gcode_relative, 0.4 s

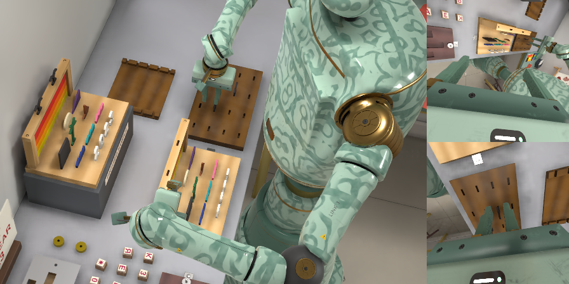R 233 -244 103, 0 0 -100, 91 -42 0, 23. L 438 225 304, -27 -58 -76, -33 -69 65, 110. Base. Camera 624 1014 1628, -19 -58 -80, -98 20 9

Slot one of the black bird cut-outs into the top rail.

T1 G91 G1 X-25.2 Y-36.1 Z-53.2
